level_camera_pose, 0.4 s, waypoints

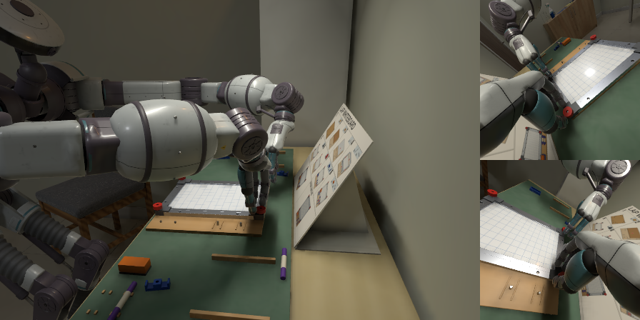R 23 396 757, 1 100 1, 37 -1 93, 22, tips 21 37 153, 33 79 154, 9 79 155. L 84 396 942, -1 100 -1, 35 2 94, 22, tips 22 -36 153, 34 -79 154, 9 -78 154. Base. Camera 1242, -1 34 94, 100 4 0
R506599439501600501537499593022t500500500i500500500m500500500 L521599486499600499535502594022t500500500i500500500m500500500 B500500500

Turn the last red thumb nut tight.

R507599435501600501537498593021t500501500m500499500 L520599490499600499535502594021t500499500m500500501
